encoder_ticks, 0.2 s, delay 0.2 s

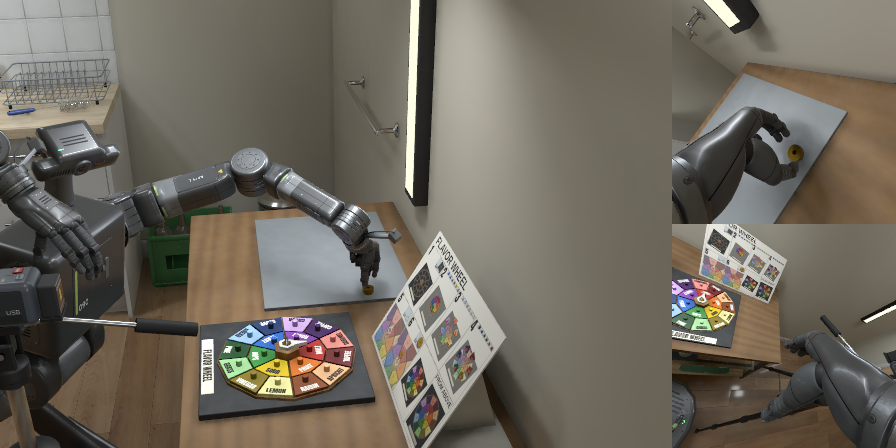R joints 166 64 -81 114 119 -115 58, 267 -274 394, -1 1 -100, 100 0 -1, 96, tips 15 -12 123, 21 106 124, 4 106 125, -13 107 122, -28 104 102. L joints 117 33 -123 63 80 -92 115, 628 389 55, 0 0 -100, -3 -100 0, 41, tips 15 -19 124, 23 -75 126, 6 -75 125, -10 -40 67, -21 -39 59. Torso joints 184. Base. Camera 1021 -1233 997, -25 87 -43, 96 28 -1
3932,2776,1121,3349,3400,738,2710,96,15,-12,123,21,106,124,4,106,125,-13,107,122,-28,104,102,3377,2421,649,2768,2961,999,3359,41,15,-19,124,23,-75,126,6,-75,125,-10,-40,67,-21,-39,59,184,0,0,2048

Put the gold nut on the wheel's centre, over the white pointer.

3931,2776,1121,3349,3400,738,2710,96,15,-12,123,21,106,124,4,106,125,-13,107,122,-28,104,102,3368,2419,650,2767,2958,1004,3364,38,15,-21,124,24,-73,126,6,-73,125,-10,-40,67,-21,-39,59,184,0,0,2048
